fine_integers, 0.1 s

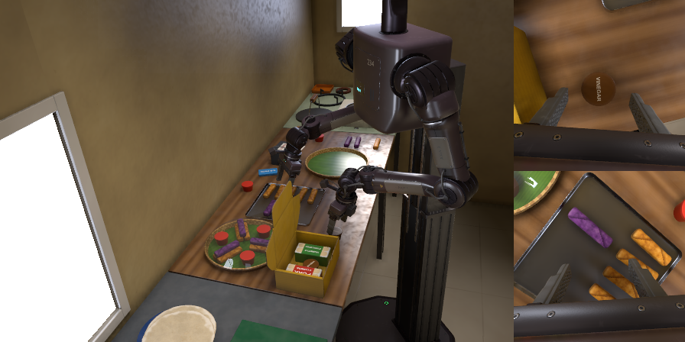R 323 -336 910, 30 -9 -95, 12 -98 13, 76. L 209 -58 863, 15 -21 -97, -82 -57 0, 82. Base. Camera 736 1223 1853, -17 -86 -48, -97 24 -9
32256,-33636,91036,29890,2140,4469,7634,20925,-5795,86334,26602,-13892,3487,8185,0,0,0

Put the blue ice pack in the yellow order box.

32350,-38834,90547,29843,1347,4526,7634,20923,-5793,86336,26604,-13887,3483,8185,-23,-2,-1
